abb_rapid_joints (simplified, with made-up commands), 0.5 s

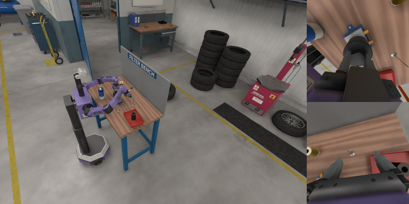R joints 134 45 65 95 73 83 21, 609 -207 1228, 56 4 -82, 7 -100 0, 94. L joints 95 15 114 84 -20 -157 -165, 483 25 1181, 0 0 -100, 84 -54 0, 41. Torso joints 791. Base. Camera -13 -1639 2517, 43 62 -66, 86 -50 9
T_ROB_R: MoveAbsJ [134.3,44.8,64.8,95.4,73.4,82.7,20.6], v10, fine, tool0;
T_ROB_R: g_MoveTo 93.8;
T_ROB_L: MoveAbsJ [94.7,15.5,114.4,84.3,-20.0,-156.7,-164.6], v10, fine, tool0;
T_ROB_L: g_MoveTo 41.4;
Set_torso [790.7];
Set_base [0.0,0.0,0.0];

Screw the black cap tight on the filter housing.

T_ROB_L: g_MoveTo 59.4;
